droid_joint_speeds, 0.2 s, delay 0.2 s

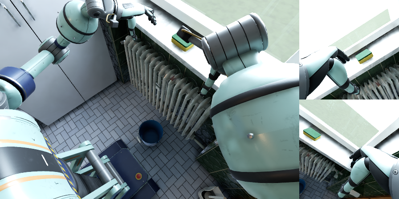R joints 127 36 -98 97 -92 81 -118, 573 -133 1200, 0 0 -100, 100 0 0, 96, tips 15 -12 123, 21 106 124, 4 106 125, -13 107 122. L joints 61 42 -29 111 44 -88 37, 622 236 1109, 30 -11 -95, -95 6 -31, 86, tips 15 4 124, 21 -97 126, 4 -97 125, -12 -98 122. Torso joints 370. Camera 269 -204 1554, 31 36 -88, 75 -66 0

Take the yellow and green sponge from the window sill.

[0.00, 0.00, 0.00, 0.00, 0.00, 0.00, 0.00, 0.00, 0.000, 0.000, 0.000, 0.000, 0.000, 0.000, 0.000, 0.000, 0.000, 0.000, 0.000, 0.000, 0.54, -0.70, -0.35, -1.27, -0.22, 0.05, -0.25, 0.10, 0.000, 0.000, 0.000, 0.000, 0.000, 0.000, 0.000, 0.000, 0.000, 0.000, 0.000, 0.000, 0.000]
